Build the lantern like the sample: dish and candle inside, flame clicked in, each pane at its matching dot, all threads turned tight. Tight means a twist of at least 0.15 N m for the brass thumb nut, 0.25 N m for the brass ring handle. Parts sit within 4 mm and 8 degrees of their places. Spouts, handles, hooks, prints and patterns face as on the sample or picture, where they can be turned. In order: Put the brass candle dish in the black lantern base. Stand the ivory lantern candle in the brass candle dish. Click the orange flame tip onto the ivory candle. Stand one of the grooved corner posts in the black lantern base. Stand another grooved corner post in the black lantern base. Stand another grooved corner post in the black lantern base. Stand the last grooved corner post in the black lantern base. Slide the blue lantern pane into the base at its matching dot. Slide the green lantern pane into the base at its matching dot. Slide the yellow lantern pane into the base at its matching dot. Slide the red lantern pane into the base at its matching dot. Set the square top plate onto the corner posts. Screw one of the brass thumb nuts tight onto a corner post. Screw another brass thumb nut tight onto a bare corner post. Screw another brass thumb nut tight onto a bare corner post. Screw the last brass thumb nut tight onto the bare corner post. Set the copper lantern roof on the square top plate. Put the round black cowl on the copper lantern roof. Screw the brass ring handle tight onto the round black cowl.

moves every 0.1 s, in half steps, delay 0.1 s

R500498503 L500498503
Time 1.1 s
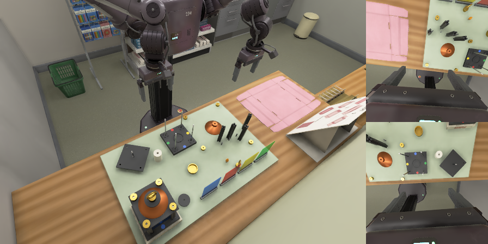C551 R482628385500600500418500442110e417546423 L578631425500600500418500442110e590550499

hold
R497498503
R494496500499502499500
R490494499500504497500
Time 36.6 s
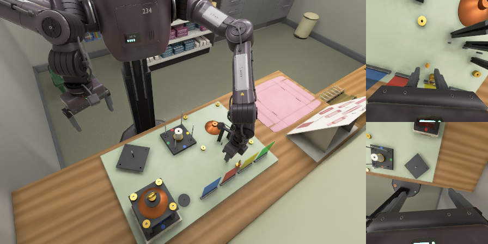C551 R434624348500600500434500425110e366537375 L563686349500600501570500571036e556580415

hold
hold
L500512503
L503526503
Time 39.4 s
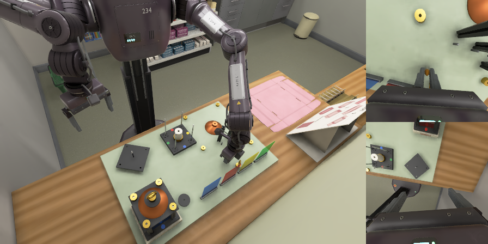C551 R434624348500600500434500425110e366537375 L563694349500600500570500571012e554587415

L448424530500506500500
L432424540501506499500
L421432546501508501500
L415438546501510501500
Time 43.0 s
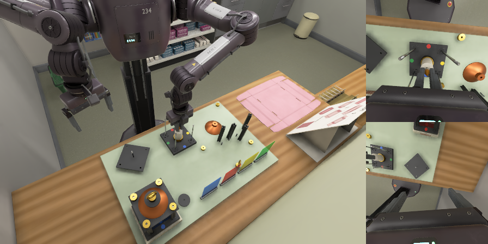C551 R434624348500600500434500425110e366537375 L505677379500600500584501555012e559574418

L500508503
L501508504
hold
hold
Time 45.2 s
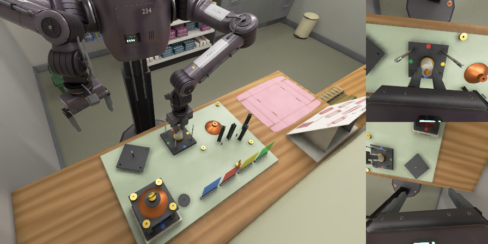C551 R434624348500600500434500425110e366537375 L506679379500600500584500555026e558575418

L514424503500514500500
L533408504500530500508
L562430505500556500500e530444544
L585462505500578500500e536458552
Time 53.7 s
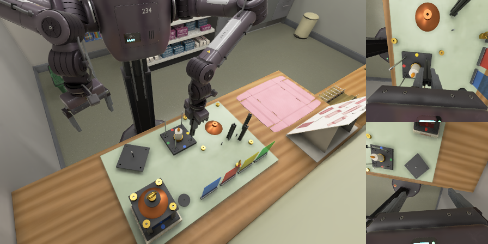C551 R434624348500600500434500425110e366537375 L522667376500600501555500416016e563558425

L500544503
L501526504499500499500
L500514503499500496500
L500506503500500500500
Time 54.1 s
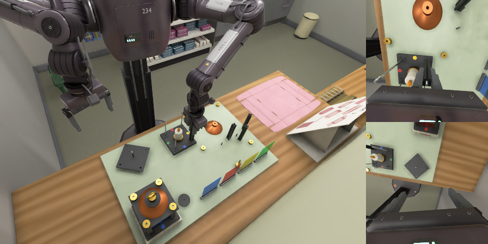C551 R434624348500600500434500425110e366537375 L522676376501600500555499416016e562565422

L499502501500500506500
L499502504500500508500
L499502504501500507500
L499502501497500503500
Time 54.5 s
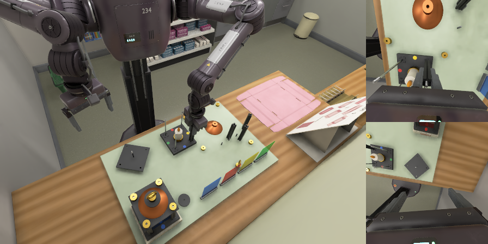C551 R434624348500600500434500425110e366537375 L522677376499600500555501416016e562566423

L499502501496500499500
L500504503500500497500
L500504503507500499500
L501506504503500500500
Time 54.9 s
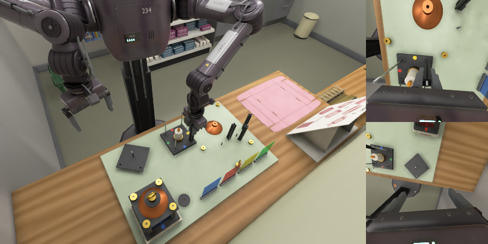C551 R434624348500600500434500425110e366537375 L522677376500600501554500416016e562565422

L500504503497500500500
L500500503499500501500
hold
hold
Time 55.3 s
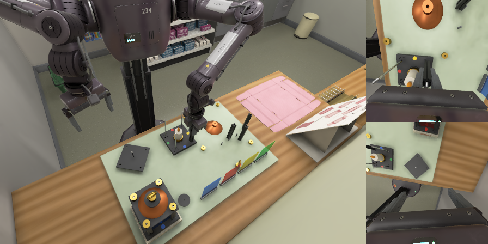C551 R434624348500600500434500425110e366537375 L522678376500600500554500416016e562566422

hold
L499500501500500500512
hold
hold
L500500503
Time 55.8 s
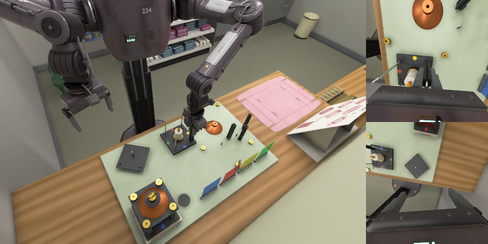C551 R434624348500600500434500425110e366537375 L522678376500600501554500416023e562566422

hold
hold
hold
hold
L500478503e500484503
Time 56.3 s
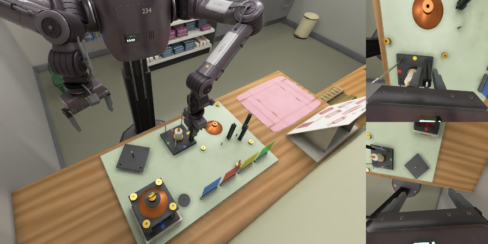C551 R434624348500600500434500425110e366537375 L522678376500600501554500416028e562566422

L501452501e500466508
L504420504500498500500
L513402507500492500506
L547416518500470500500
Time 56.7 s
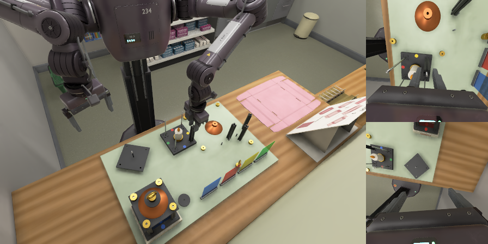C551 R434624348500600500434500425110e366537375 L522665376500600500556500417028e563559425

L584448532500448500500
L606478540500434500500
L615500543500428500500
L616508542500428500500e537518576
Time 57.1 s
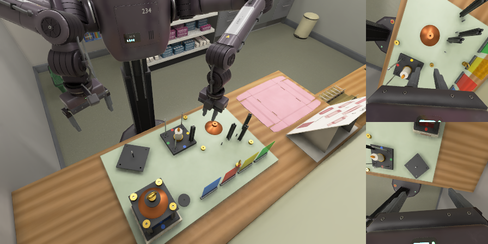C551 R434624348500600500434500425110e366537375 L541655382500600500585500447034e572555440

L616508542500428500500e527516569
L613508542500428500500e522518564
L612508543501428499500
L613508542501428499500
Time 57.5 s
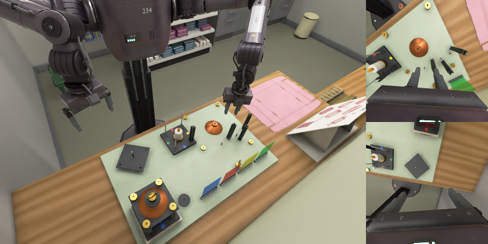C551 R434624348500600500434500425110e366537375 L567657391499600500600501500034e579560458

L609510540500430500500
L591522533499442499500
L565534525500458497500
L534534514501476499500
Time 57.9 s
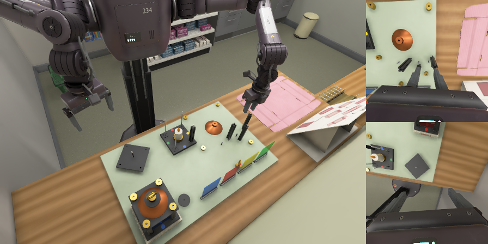C551 R434624348500600500434500425110e366537375 L590662399499600500588501547034e581565468

L507526504
L496512499
hold
hold
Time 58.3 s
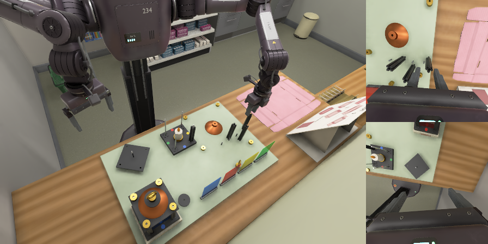C551 R434624348500600500434500425110e366537375 L592667400500600500585500553034e582567467

L497498503
L499500501500498500500
L500500500500486500500
L501502501499468499500
